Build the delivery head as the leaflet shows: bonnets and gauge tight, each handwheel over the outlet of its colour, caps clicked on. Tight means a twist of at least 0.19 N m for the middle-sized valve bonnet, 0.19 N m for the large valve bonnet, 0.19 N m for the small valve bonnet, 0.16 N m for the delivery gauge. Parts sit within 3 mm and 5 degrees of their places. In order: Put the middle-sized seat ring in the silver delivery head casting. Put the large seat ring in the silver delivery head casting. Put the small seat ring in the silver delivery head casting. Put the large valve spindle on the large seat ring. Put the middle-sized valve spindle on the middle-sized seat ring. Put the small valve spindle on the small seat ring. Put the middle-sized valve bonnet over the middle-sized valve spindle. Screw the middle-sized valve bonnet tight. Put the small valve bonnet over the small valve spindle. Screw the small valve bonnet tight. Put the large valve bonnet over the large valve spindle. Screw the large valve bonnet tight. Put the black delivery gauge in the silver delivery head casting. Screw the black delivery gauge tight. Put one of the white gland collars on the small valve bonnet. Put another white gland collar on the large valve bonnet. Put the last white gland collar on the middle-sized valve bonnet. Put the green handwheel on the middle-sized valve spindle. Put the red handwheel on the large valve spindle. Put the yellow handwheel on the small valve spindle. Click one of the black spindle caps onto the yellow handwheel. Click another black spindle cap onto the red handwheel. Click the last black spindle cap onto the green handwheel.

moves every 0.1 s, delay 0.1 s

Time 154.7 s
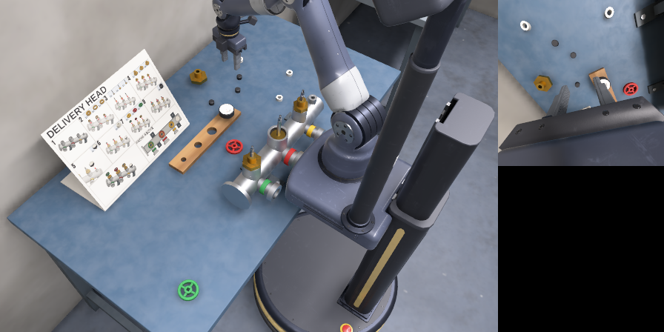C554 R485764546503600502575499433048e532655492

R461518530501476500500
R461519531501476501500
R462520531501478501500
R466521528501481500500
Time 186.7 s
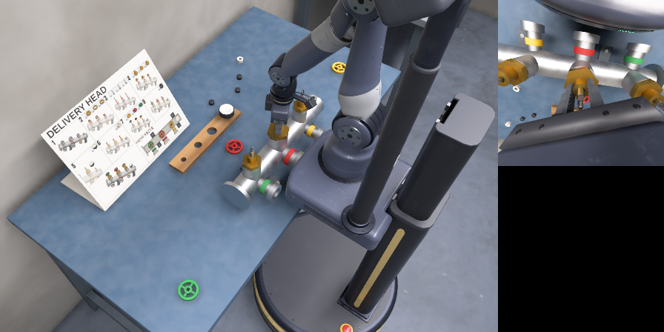C554 R525764475499600500485500401026e561632454

hold
hold
R501500500500498500500
R501500500500492500500
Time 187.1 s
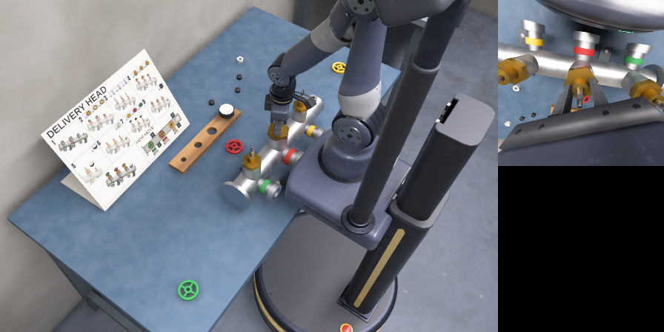C554 R524764475500600500486500401035e561632454

R500500500500482500500
R500500500499466500500
R500500501499453500500
R501499501500448500500
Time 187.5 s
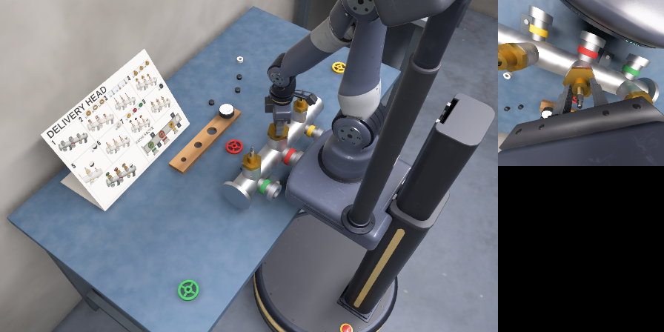C554 R524764475500600500514500401035e561632454

R501499500500448500500
R501500500500447500500
R500500500499447500500
R500500500499447500500
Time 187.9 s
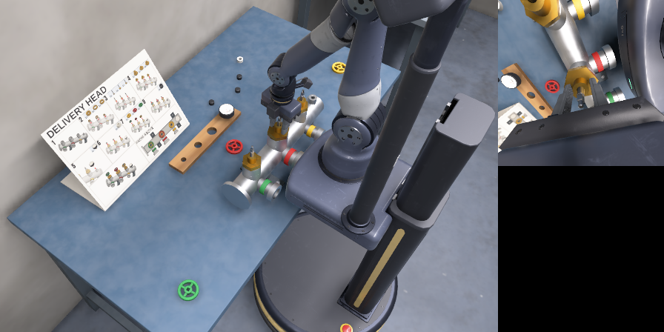C554 R524764475500600500580500440035e561632454

R500500501500448500500
R501500500500447500500
R501499500499447500500
R500499500499447500500
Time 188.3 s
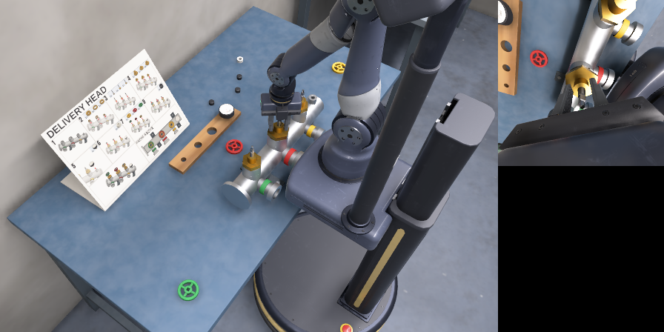C554 R524764475500600500599500516035e561632454

R500500501500447500500
R501500500500447500500
R501500500499448500500
R500500500499447500500
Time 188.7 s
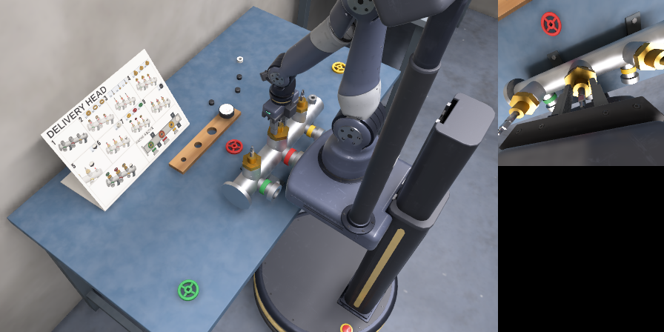C554 R524764475500600500549500587035e561632454

R500500501500447500500
R500500501500447500500
R501500500499449500500
R501499500499460500500
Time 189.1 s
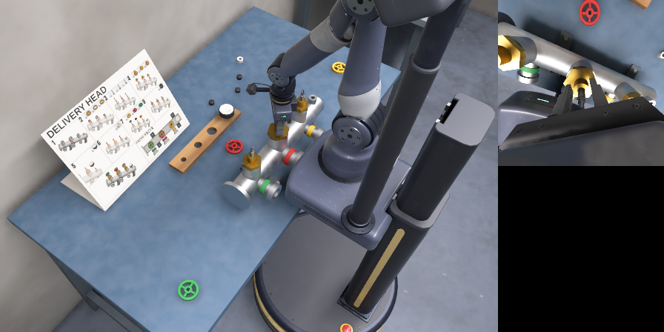C554 R524764475501600500481500598035e561632454

R501499500500471501500
R500500500500485501500
hold
R500500501
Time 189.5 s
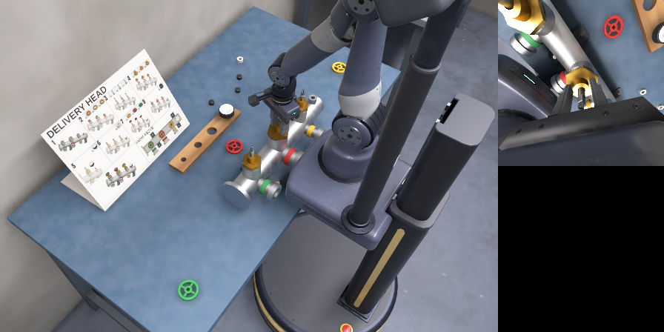C554 R524764475500600500440500580035e561632454

R501500501500500500465
hold
hold
R500499500
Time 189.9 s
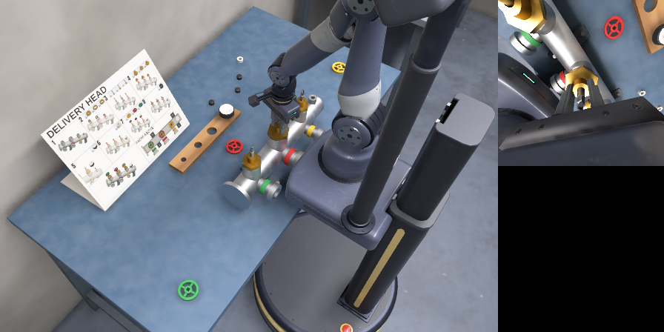C554 R524764475500600500440500580026e561632454

R500499500500502500500
R500499500500509500500
R500499500500519500500
R500499500500532500500
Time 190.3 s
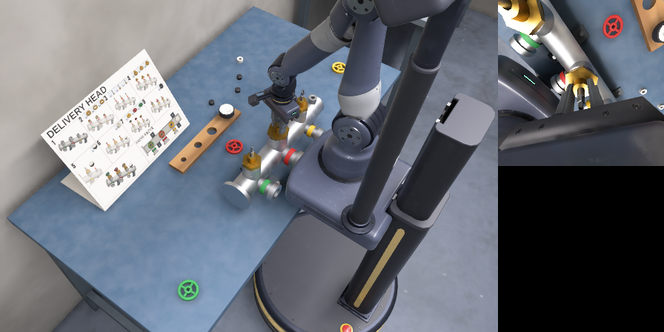C554 R524764475500600500445500583026e561632454

R500499500500543499500
R500499500500547499500
R500499500500549499500
R500499500500548500500
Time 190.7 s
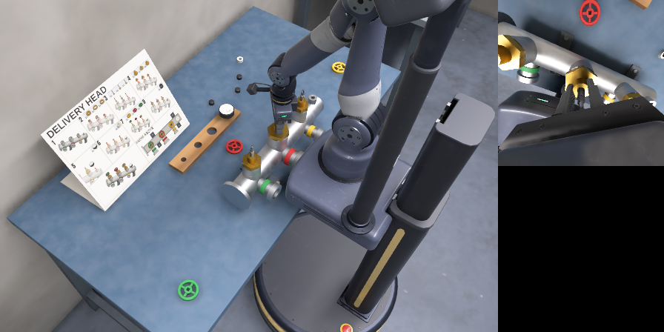C554 R524764475500600500500500600026e561632454

R500499500500549500500
R500499500500548500500
R500499500500548499500
R500499500500549499500
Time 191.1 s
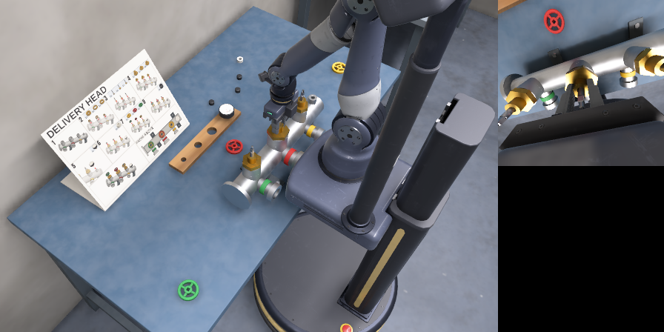C554 R524764475500600499573500568026e561632454

R500499500501549500500
R500499500501548499500
R500499500501548499500
R500499500501548499500
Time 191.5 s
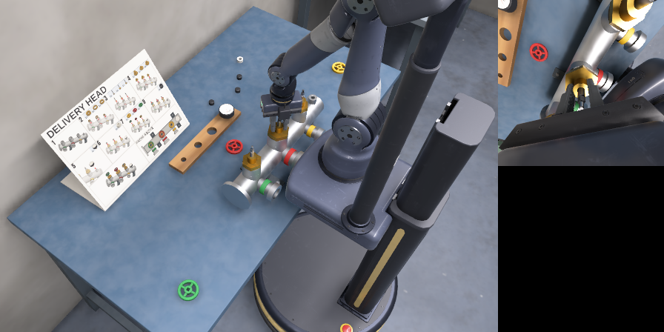C554 R524764475500600499599500510026e561632454

R500499500501549499500
R500499500501548499500
R500499500500545499500
R500499500500535499500
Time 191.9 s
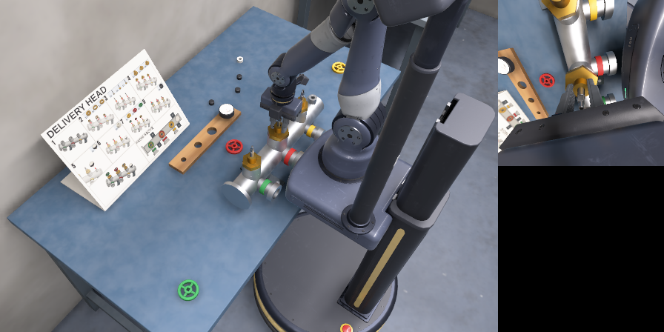C554 R525764475500600500582500443026e561632454

R500499500500522499500
R500499500500512500500
hold
hold
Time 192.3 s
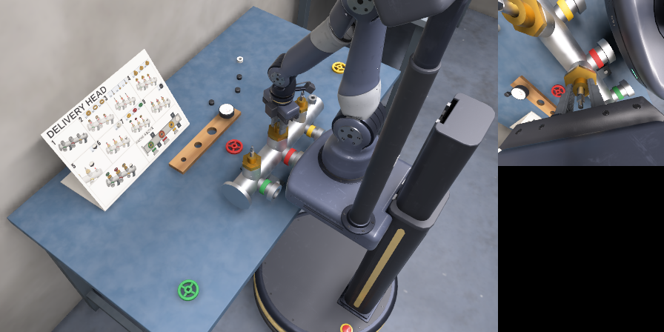C554 R524764475500600500558500418027e561632454

R501499500500501499514
R501499500500501499513
hold
hold
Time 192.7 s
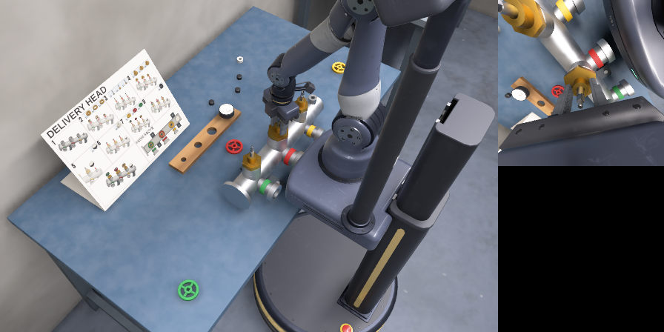C554 R524764475501600500557500418039e561632454

R500497501
R500486501
R501473500
R501461500
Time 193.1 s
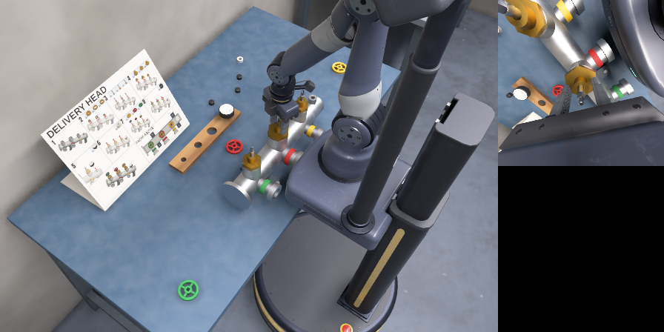C554 R524761475501600500556500417040e564632452

R498456503500495500534
R491462511499479500500
R484473519499463500500
R479491525500456500500
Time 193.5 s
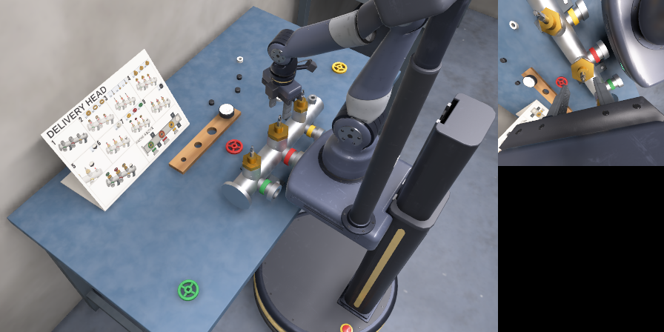C554 R523744477500600500567500426052e578631443

R477506526500455500500
R478514524499455500500
R481516522500455500500
R483516521500456500500
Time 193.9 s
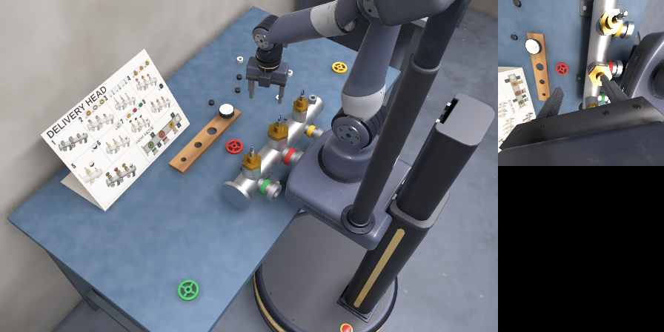C554 R513744487500600499599500484074e567632451

R483516520500456500500
R484517519500455501500
R484517518500454501500
R484517518500455501500
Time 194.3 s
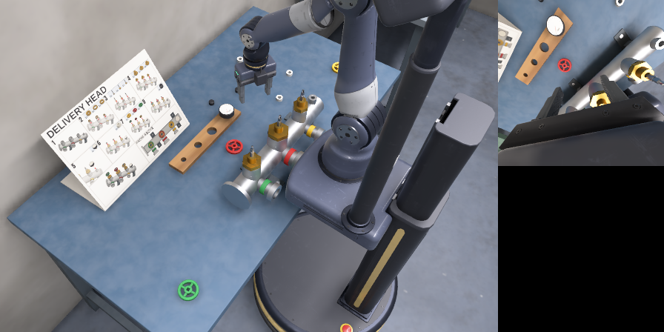C554 R506752496501600499587500550074e554634460

R485517518500455500500
R485517519500455500500
R484518519500454500500
R484519519500455501500
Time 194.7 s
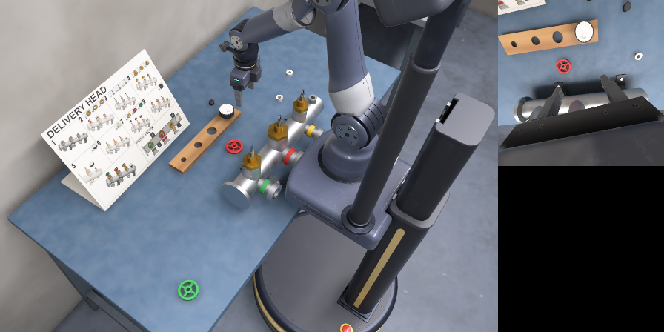C554 R498760504501600499536500593074e544639469

R484519519500455501500
R483521520500455501500
R483523520500456500500
R484525520500458500500
